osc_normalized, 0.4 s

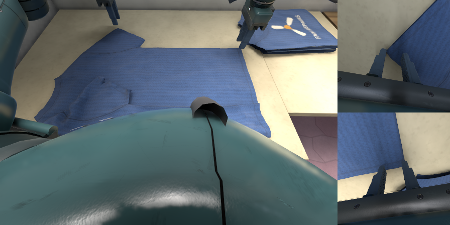R 614 -157 830, 0 -1 -100, 98 17 -1, 32. L 649 358 836, 6 0 -100, -98 -16 -6, 31. Base. Head 12 62. Camera 92 13 1155, 46 10 -88, 21 -98 0

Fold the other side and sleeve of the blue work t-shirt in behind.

[0.001, 0.016, -0.133, 0.002, 0.001, 0.033, 0.41, -0.093, 0.031, -0.162, -0.012, 0.075, 0.040, 0.44, 0.000, 0.000, 0.000, 0.000, 0.000]
